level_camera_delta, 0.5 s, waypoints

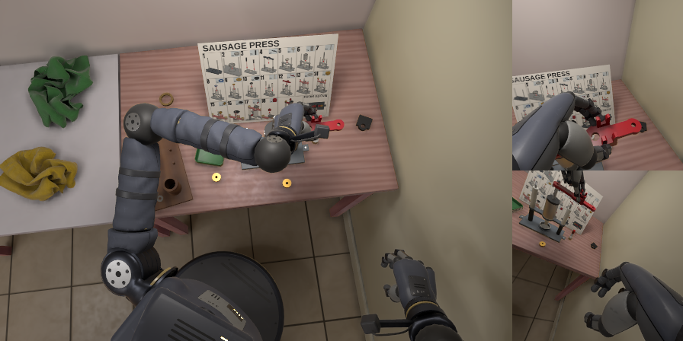R 281 799 -14, 0 100 0, 15 0 99, 33, tips 15 23 125, 24 71 125, 6 71 125, -10 41 66, -22 39 59. L 136 822 343, 57 82 9, 16 0 -99, 34, tips 15 -20 124, 24 -70 125, 7 -70 125, -10 -43 56, -22 -42 51. Base. Camera 1869, 0 96 27, 100 0 0

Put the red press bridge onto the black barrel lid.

R500500500500500500500t500499500i500501500m500500500r500500500l500500500 L427470525499505500485t505465488i498519494m499517493r500500500l501501501 B500500500
